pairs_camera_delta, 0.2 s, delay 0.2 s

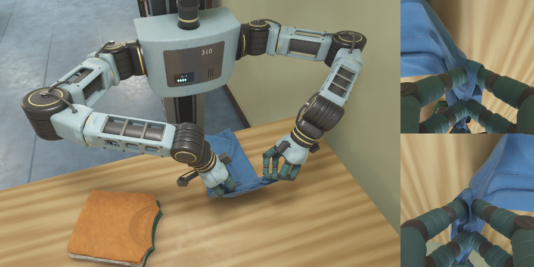R 72 143 624, 44 55 71, -29 -65 70, 0, tips 18 -6 132, 19 10 131, -19 7 131, -19 -3 131. L 207 118 645, -37 75 55, 30 65 -69, 0, tips 19 10 128, 19 -7 127, -19 -5 127, -19 5 127. Base. Camera 1567, 1 -60 -80

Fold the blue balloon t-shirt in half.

R: position x=-2 y=-9 z=-1 rotation rx=-0.4 ry=-0.4 rz=-0.3 grip=+1 thumb thumb_x=+0 thumb_y=+30 thumb_z=-20 index index_x=+0 index_y=-39 index_z=-30 middle middle_x=+0 middle_y=-38 middle_z=-29 ring ring_x=+0 ring_y=+36 ring_z=-31 | L: position x=-2 y=-10 z=-1 rotation rx=-0.3 ry=+0.1 rz=+0.1 thumb thumb_x=+0 thumb_y=-20 thumb_z=-11 index index_x=+0 index_y=+27 index_z=-19 middle middle_x=+0 middle_y=+28 middle_z=-20 ring ring_x=+0 ring_y=-28 ring_z=-20 | base forward=+0 left=+0 turn_left=+0.0
